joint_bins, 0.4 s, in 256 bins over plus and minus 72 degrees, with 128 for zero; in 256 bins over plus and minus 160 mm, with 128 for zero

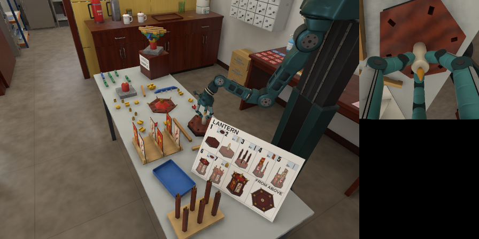R joints 31 9 101 19 -76 151, 445 -180 97, -1 0 -100, -100 2 1, 21, tips 0 -16 152, 17 10 152, -18 10 152. Torso joints 747. Base. Camera 862 792 896, -20 -75 -62, -97 24 2

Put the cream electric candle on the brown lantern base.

128 127 125 128 131 127 10 128 128 128 128 128 128 128 128 128 128 128 128 128
